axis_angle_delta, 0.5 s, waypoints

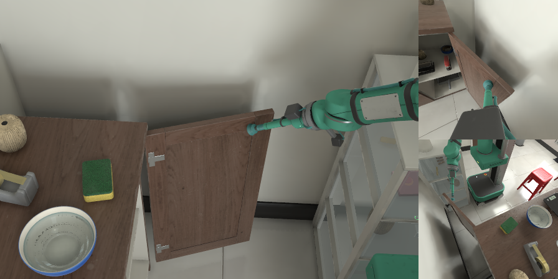R 556 451 740, 38 61 -70, 92 -30 24, 40. Camera -353 572 1758, 65 -1 -76, 3 -100 4

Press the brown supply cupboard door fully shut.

position: 1.0 0.2 0.0; rotation: 0.21 -0.70 -0.68 0.3
